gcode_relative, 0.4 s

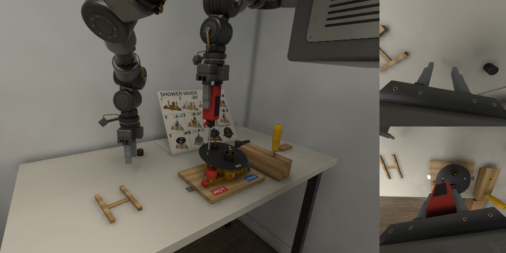R 415 89 273, 0 0 -100, 27 -96 0, 42. L 595 296 61, 0 -1 -100, 81 -59 1, 44. Base. Camera -74 506 386, 79 -54 -29, -56 -83 4

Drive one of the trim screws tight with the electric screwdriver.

T1 G91 G1 X1.4 Y0.0 Z7.0 A0.0 B0.0 C0.0 S31.6
